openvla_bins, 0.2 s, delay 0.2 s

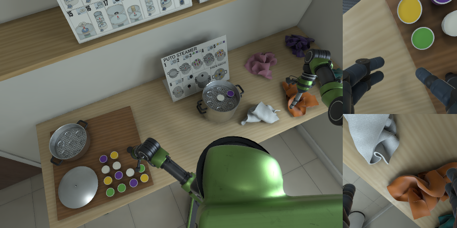R 656 -109 1074, 5 37 93, 21 -91 35, 126, tips 0 -75 146, 12 74 147, -12 74 147. L -129 237 1029, 14 44 89, -97 -11 21, 45, tips 0 31 145, 12 -30 147, -12 -31 147. Base. Camera 1131, -5 -43 -90

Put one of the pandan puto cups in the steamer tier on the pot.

128 128 128 128 128 128 255 128 128 128 128 128 128 128 128 128 124 134 133 128 129 127 90 128 128 128 128 128 128 128 128 128 128 128 128
